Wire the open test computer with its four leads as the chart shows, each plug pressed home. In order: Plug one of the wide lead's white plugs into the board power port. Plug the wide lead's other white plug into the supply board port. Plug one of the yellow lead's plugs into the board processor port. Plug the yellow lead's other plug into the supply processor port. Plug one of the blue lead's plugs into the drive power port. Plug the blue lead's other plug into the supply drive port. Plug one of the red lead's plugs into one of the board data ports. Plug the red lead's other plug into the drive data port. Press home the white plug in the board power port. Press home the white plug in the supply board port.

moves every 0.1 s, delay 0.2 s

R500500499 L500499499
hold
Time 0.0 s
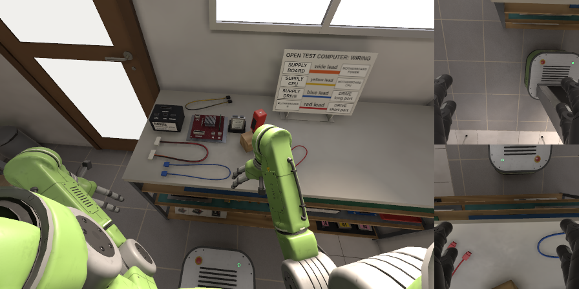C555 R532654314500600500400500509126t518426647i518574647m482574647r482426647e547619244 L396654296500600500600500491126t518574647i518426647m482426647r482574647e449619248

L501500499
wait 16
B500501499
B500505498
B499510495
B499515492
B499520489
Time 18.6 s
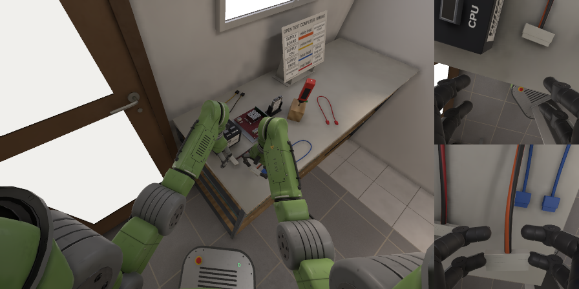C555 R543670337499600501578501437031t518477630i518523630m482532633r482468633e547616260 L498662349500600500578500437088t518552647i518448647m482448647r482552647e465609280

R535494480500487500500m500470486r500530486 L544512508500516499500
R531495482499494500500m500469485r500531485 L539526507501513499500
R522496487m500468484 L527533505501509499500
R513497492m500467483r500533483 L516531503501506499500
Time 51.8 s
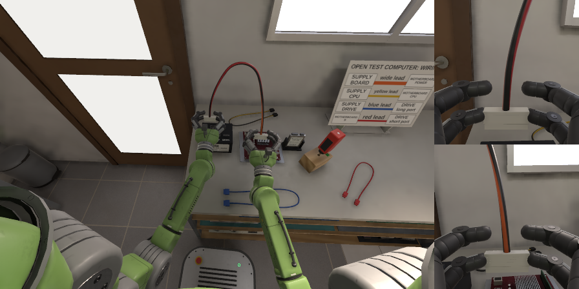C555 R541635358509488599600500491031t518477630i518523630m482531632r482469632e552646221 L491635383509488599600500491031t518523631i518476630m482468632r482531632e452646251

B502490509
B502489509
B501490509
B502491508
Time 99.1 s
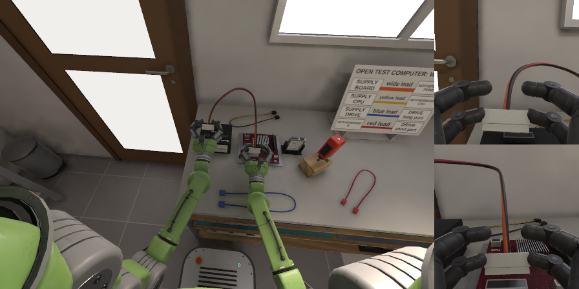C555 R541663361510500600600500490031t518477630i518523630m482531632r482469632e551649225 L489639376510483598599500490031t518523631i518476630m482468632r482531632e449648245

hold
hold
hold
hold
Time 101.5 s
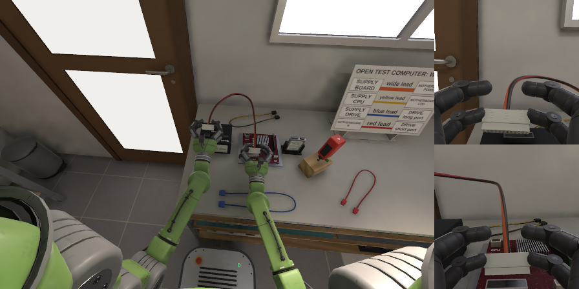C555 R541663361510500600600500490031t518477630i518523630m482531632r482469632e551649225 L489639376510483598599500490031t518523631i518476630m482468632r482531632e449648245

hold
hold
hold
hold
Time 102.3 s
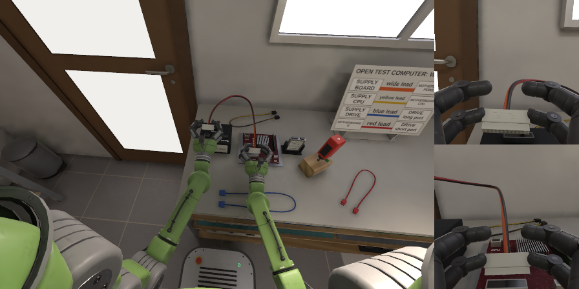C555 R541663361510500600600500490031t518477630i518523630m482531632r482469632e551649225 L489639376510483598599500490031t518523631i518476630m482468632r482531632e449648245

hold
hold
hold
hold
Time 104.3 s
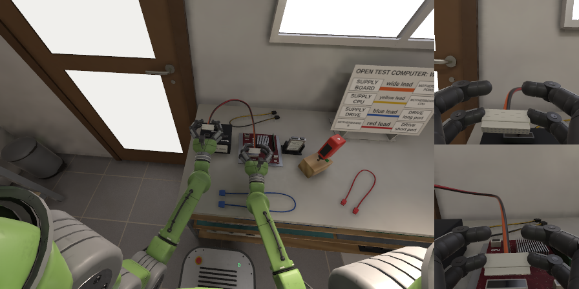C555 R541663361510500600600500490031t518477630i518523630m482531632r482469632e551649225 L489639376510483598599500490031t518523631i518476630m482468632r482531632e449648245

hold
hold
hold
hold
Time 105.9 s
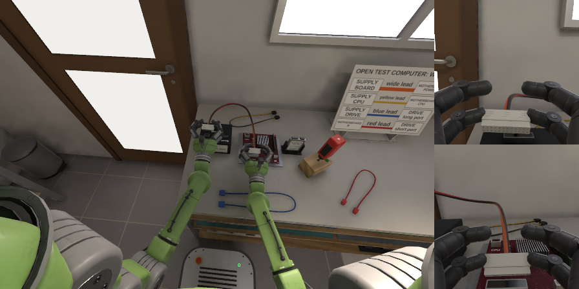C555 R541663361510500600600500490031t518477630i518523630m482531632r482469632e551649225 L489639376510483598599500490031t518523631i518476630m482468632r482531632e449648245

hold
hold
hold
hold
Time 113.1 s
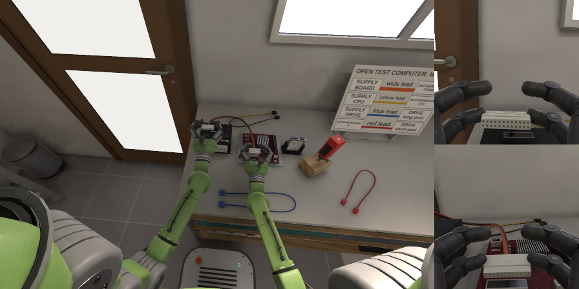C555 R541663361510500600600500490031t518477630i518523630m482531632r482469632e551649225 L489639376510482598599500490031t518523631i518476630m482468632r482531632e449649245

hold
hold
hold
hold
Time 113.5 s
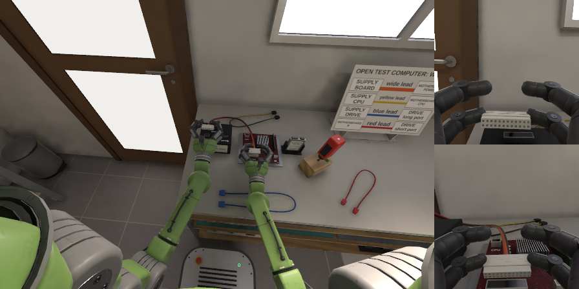C555 R541663361510500600600500490031t518477630i518523630m482531632r482469632e551649225 L489639376510483598599500490031t518523631i518476630m482468632r482531632e449649245

hold
hold
hold
hold
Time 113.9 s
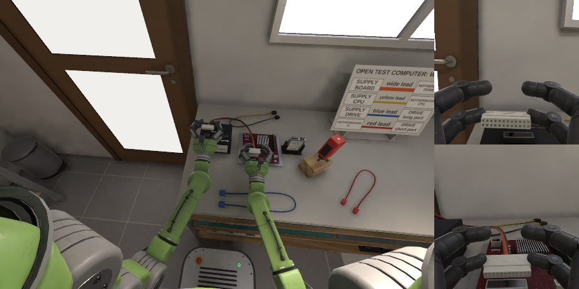C555 R541663361510500600600500490031t518477630i518523630m482531632r482468632e551649225 L489639376510483598600500490031t518523631i518476630m482468632r482531632e449649245

hold
hold
hold
hold
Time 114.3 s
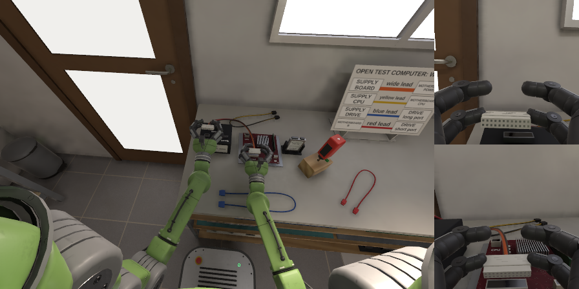C555 R541663361510500600600500490031t518477630i518523630m482531632r482468632e551649225 L489639376510483598600500490031t518523631i518476630m482468632r482531632e449648245

hold
hold
hold
hold
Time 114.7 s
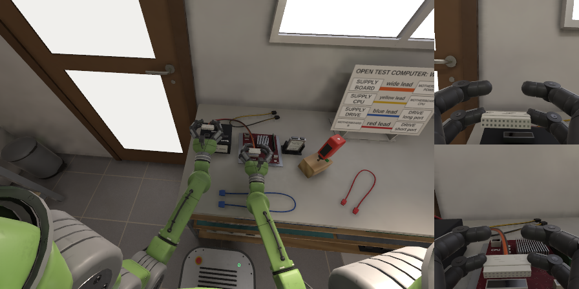C555 R541663361510500600600500490031t518477630i518523630m482531632r482468632e551649225 L489639376510483598600500490031t518523631i518476630m482468632r482531632e449648245

hold
hold
hold
hold
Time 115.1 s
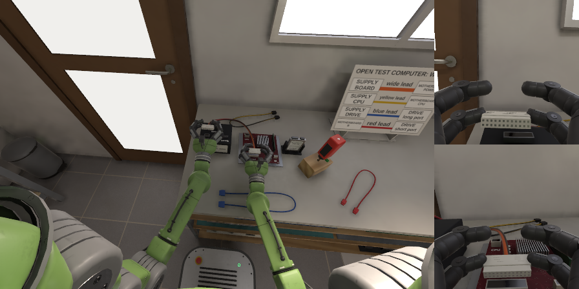C555 R541663361510500600600500490031t518477630i518523630m482531632r482468632e551649225 L489639376510483598600500490031t518523631i518476630m482468632r482531632e449648245

hold
hold
hold
hold
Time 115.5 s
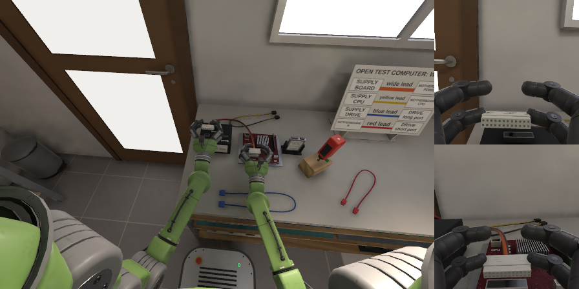C555 R541663361510500600600500490031t518477630i518523630m482531632r482469632e551649225 L489639376510483598600500490031t518523631i518476630m482468632r482531632e449648245

hold
hold
hold
hold
hold
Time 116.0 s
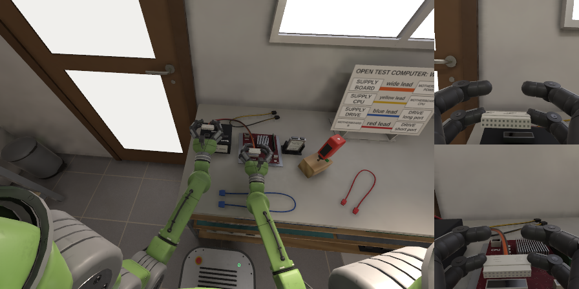C555 R541663361510500600600500490031t518477630i518523630m482531632r482468632e551649225 L489639376510483598600500490031t518523631i518476630m482468632r482531632e449648245

hold
hold
hold
hold
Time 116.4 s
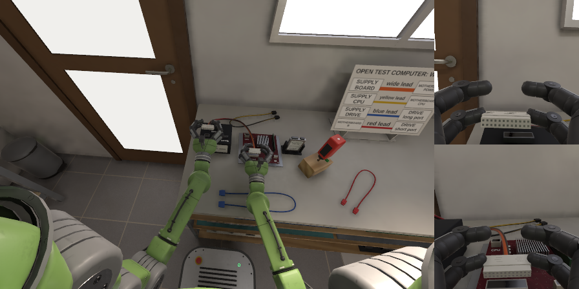C555 R541663361510500600600500490031t518477630i518523630m482531632r482468632e551649225 L489639376510483598600500490031t518523631i518476630m482468632r482531632e449648245

hold
hold
hold
hold
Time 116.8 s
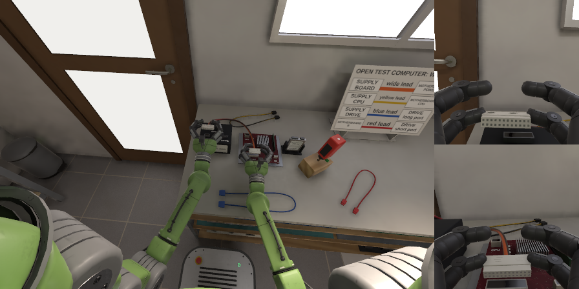C555 R541663361510500600600500490031t518477630i518523630m482531632r482468632e551649225 L489639376510482598599500490031t518523631i518476630m482468632r482531632e449649245

hold
hold
hold
hold
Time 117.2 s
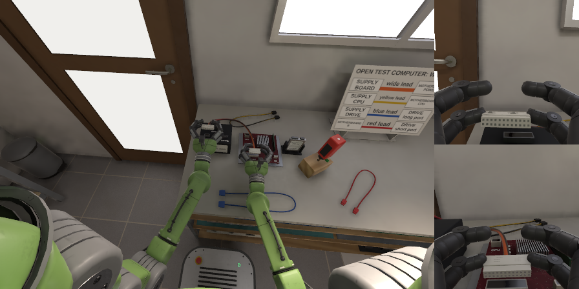C555 R541663361510500600600500490031t518477630i518523630m482531632r482468632e551649225 L489639376510482598599500490031t518523631i518476630m482468632r482531632e449649245

hold
hold
hold
hold
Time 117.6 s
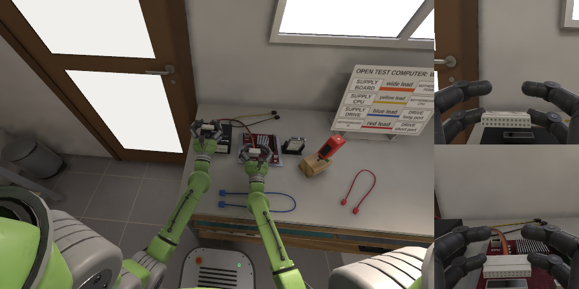C555 R541663361510500600600500490031t518477630i518523630m482531632r482468632e551649225 L489639376510482598600500490031t518523631i518476630m482468632r482531632e449649245

hold
hold
hold
hold
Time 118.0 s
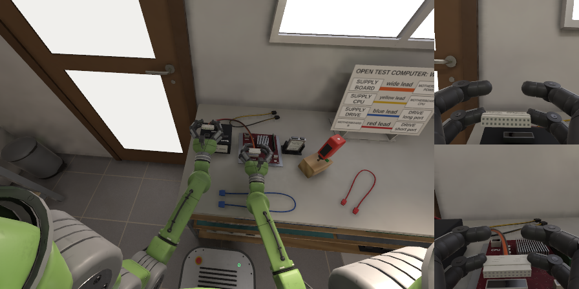C555 R541663361510500600600500490031t518477630i518523630m482531632r482468632e551649225 L489639376510482598600500490031t518523631i518476630m482468632r482531632e449649245

hold
hold
hold
hold
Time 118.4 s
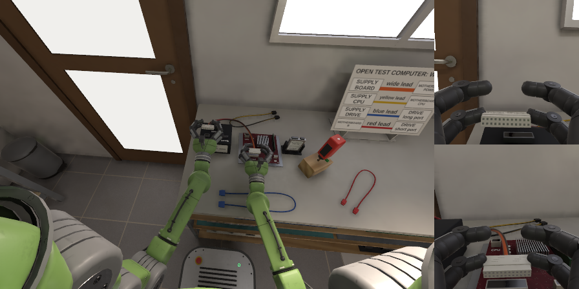C555 R541663361510500600600500490031t518477630i518523630m482531632r482468632e551649225 L489639376510482598600500490031t518523631i518476630m482468632r482531632e449649245

hold
hold
hold
hold
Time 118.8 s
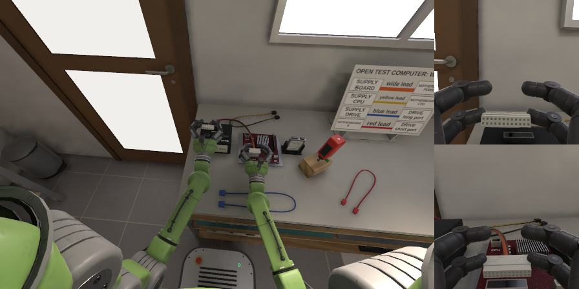C555 R541663361510500600600500490031t518477630i518523630m482531632r482468632e551649225 L489639376510482598600500490031t518523631i518476630m482468632r482531632e449649245

hold
hold
hold
hold
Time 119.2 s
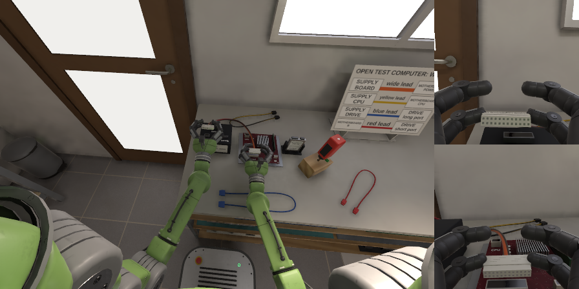C555 R541663361510500600600500490031t518477630i518523630m482531632r482468632e551649225 L489639376510482598600500490031t518523631i518476630m482468632r482531632e449649245

hold
hold
hold
hold
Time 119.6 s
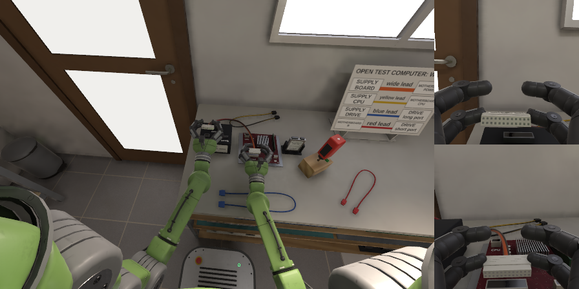C555 R541663361510500600600500490031t518477630i518523630m482531632r482468632e551649225 L489639376510482598600500490031t518523631i518476630m482468632r482531632e449649245

hold
hold
hold
hold
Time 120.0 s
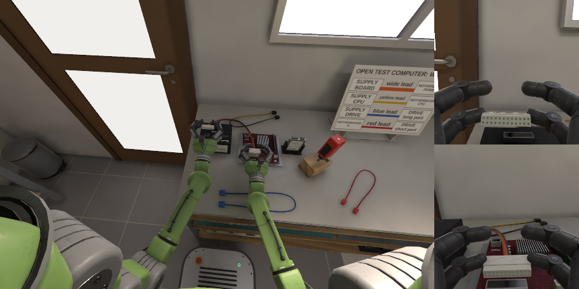C555 R541663361510500600600500490031t518477630i518523630m482531632r482468632e551649225 L489639376510482598600500490031t518523631i518476630m482468632r482531632e449649245

hold
hold
hold
hold
hold
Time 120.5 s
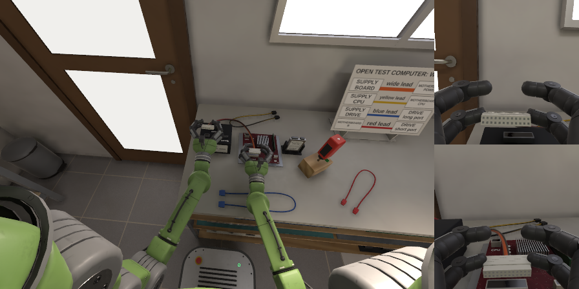C555 R541663361510500600600500490031t518477630i518523630m482531632r482468632e551649225 L489639376510482598600500490031t518523631i518476630m482468632r482531632e449649245

R500499499498500500500 L499501498499500500500
R501500498495500500500 L499502496498500500500
R501500497492500501500 L498505493496499501500
R501501496488501501500 L498507490494499501500
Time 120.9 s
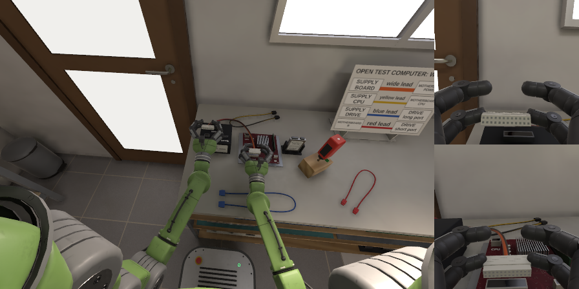C555 R541663361510502600600500490031t518477630i518523630m482531632r482468632e551649225 L489640375510484598599500490031t518523631i518476630m482468632r482531632e449648245

R501501496486500501500 L498510488492500501500
R500502495484499501500 L498510489491500501500
R500503495483500502500 L497511490490500501500
R499504495483500502500 L498511490489500501500
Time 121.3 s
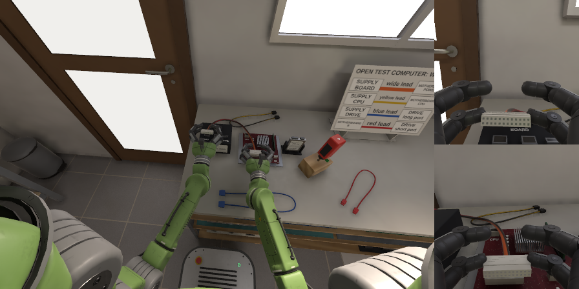C555 R541664360510518598599500490031t518477630i518523630m482531632r482469632e551647224 L488643372510493599600500490031t518523631i518476630m482468632r482531632e447647242

R499504494483499501500 L499512491489500501500
R499504494483499501500 L499511492488500501500
R500504494483500501500 L499511493488500501500
R500505493483500501500 L499511493487500501500
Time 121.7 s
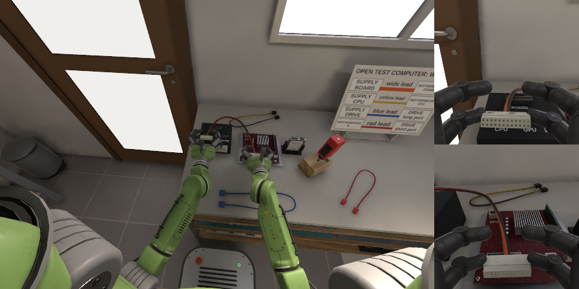C555 R541667358509541591600500491031t518477630i518523630m482531632r482469632e551645225 L487649369510508599600500490031t518523631i518476630m482468632r482531632e445645239

R500505493484500501500 L500511493487500501500
R500505493484500502500 L500510493486500502500
R500505493484500502500 L500511494486500502500
R500505493484500501500 L499510495486500501500r500466481
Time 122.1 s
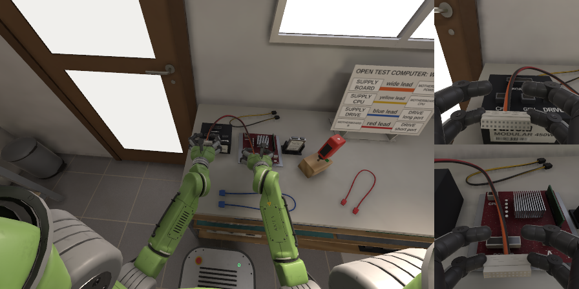C555 R541669355508561579600500491031t518477630i518523630m482531632r482469632e550644230 L487654366509526596600500490031t518523631i518476630m482468632r482531632e445642238

R500506493484500501500 L499510496487500501500
R500507492483501501500 L499511497486500501500
R500507492484501501500 L500512498486500502500m500534481
R499507493484500502500 L500511498486500502500
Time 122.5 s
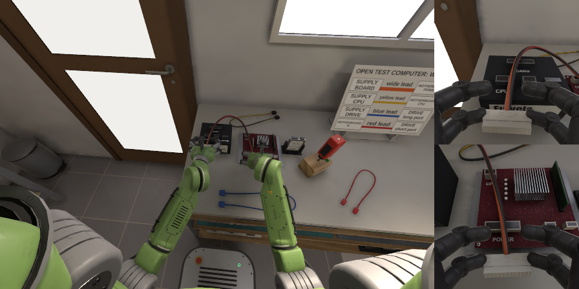C555 R541673352506577564600500491031t518477630i518523630m482531632r482469632e548643237 L487659365509543590600500490031t518523631i518476630m482470632r482529631e446639240

R499508494484500502500 L500511497487500501500m500534481
R499509494483500501500 L499512498487499501500
R500509494484500501500 L499513498486500501500
R500510495484500501500 L499513498486500501500
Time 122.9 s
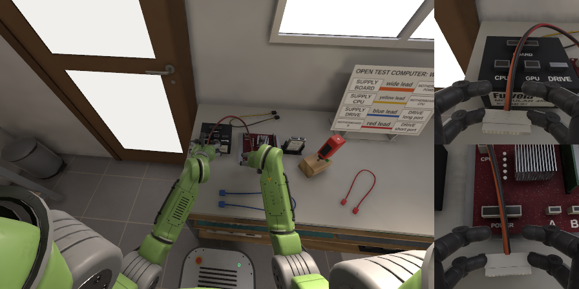C555 R541676350504589546600500491031t518477630i518523630m482531632r482469631e547641246 L487664364508559580599500490031t518523631i518476630m482469632r482530631e448638244

R500511495485500501500 L500511500486500501500
R500510496485500501500 L500512500486499502500
R500510496485501502500 L500511501487500502500
R499509496486501502500 L499511501488500501500
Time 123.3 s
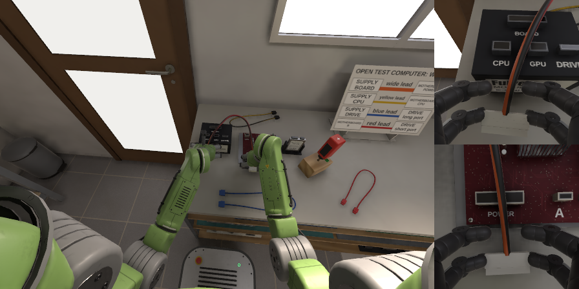C555 R540681347502597525600500491031t518477630i518523630m482532632r482469631e546638256 L487670363507574567599499490031t518523631i518476630m482469632r482529630e451636250

R500509496488500501500 L499509501489499501500
R500507497491500500500 L500507500491499501500r500468484
R500505498494500500500 L500504500494500501500
R500503498496500500500 L499502500496500500500
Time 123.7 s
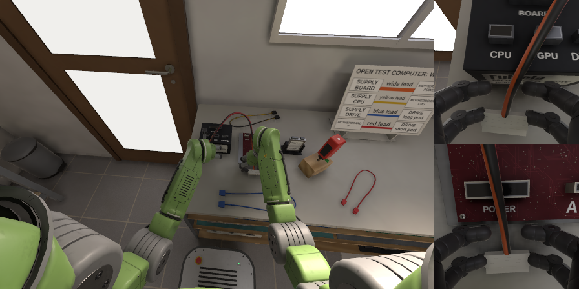C555 R540684345501600509600500490031t518477630i518523630m482532632r482469631e546635264 L487674362506583555600500490031t518523631i518476630m482469633r482529630e454634257

L499501500
R500500499499500500500
R500499499 L500500499r500468484
hold
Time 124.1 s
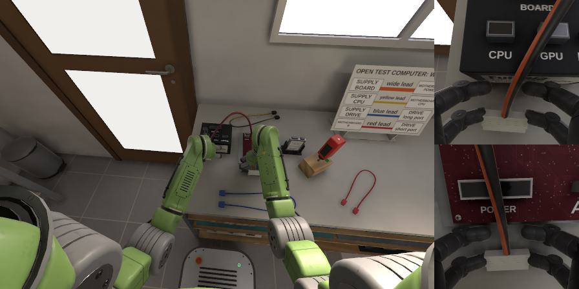C555 R540686344501600502600500490031t518477630i518523630m482532632r482469631e546634267 L487676362505587550600500490031t518523631i518476630m482469632r482529630e455633260

hold
hold
hold
hold
